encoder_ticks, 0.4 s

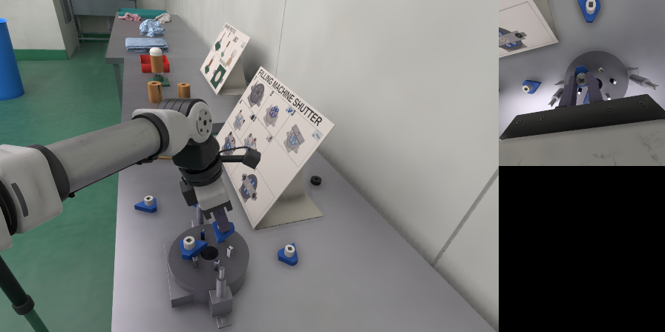R joints 58 98 -94 119 -97 71 48, 725 28 104, 27 7 -96, 27 -96 0, 19. Torso joints 684. Base. Camera 720 -371 503, 10 82 -56, 99 -6 8
2705,3165,975,3404,943,2858,2594,19,684,0,0,2048

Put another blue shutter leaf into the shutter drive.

2701,3147,945,3402,911,2841,2601,0,684,0,0,2048
